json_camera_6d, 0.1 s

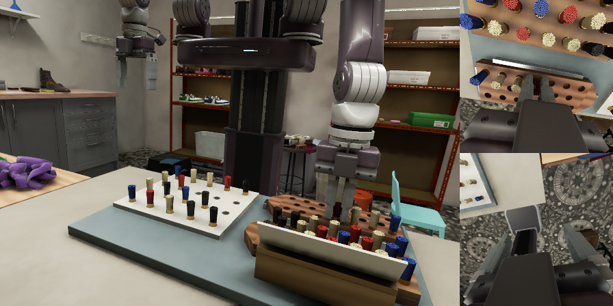R -263 -193 757, -6 97 25, -91 -16 39, 94. L 193 105 484, -6 97 24, -91 -15 38, 15. Base. Camera 270, 6 -97 -25
{"right": {"position": [-0.263, -0.193, 0.757], "rotation": [-0.418, 0.206, -0.885, -0.907, -0.158, 0.391], "gripper": 0.094}, "left": {"position": [0.193, 0.105, 0.484], "rotation": [-0.406, 0.199, -0.892, -0.912, -0.153, 0.381], "gripper": 0.015}, "base": [0.000, 0.000, 0.000]}

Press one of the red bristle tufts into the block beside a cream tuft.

{"right": {"position": [-0.262, -0.192, 0.755], "rotation": [-0.418, 0.209, -0.884, -0.906, -0.161, 0.390], "gripper": 0.094}, "left": {"position": [0.192, 0.117, 0.488], "rotation": [-0.407, 0.202, -0.891, -0.912, -0.155, 0.381], "gripper": 0.000}, "base": [0.000, 0.000, 0.000]}
